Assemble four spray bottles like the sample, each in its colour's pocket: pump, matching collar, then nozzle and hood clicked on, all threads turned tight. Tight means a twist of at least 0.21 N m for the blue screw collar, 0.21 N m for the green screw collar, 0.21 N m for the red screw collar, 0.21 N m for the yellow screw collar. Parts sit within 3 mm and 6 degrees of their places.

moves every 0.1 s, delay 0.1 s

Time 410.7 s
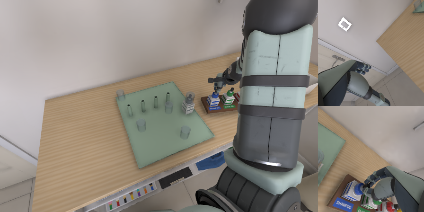C549 R564622377500600500513500599008t512529604i520548606m505550605r492534554e540522309 L373602269501600500554499416081t513510603i518411604m503411605r489410602e435511233 E467548

R500493499i498492498m500495498r500500498
R500494499t502512496r500500498
Rt502509497i498493498r500500498
Rr500500498
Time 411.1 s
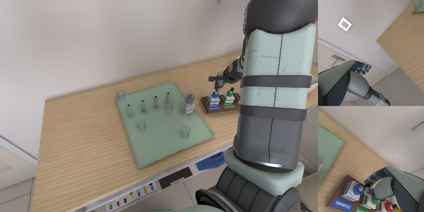C549 R564620377500600500513500599008t512530604i520548606m506551605r492534551e540521308 L373602269501600500554499416081t513510603i518411604m503411605r489410602e435511233 E467548

Rr500500498
Rm499496498r500500498
R500503498
R500506498
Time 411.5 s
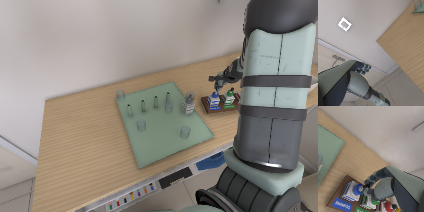C549 R564620377500600500513500599008t512529604i520548606m505550605r492534549e540521308 L373602269501600500554499416081t513510603i518411604m503411605r489410602e435511233 E467548

R500505498t502511497r500501499
hold
hold
R500500499500501500500t502509497i499495498m500497499
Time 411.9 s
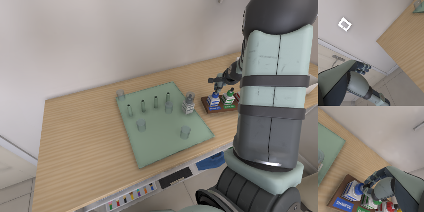C549 R564622377500600500513500599008t512529604i520548606m505550605r492535548e540522309 L373602269501600500554499416081t513510603i518411604m503411605r489410602e435511233 E467548

Rt501503499i500498499m500499499
Rt500499500i500501500m500501500
hold
Rt500499500m500501500
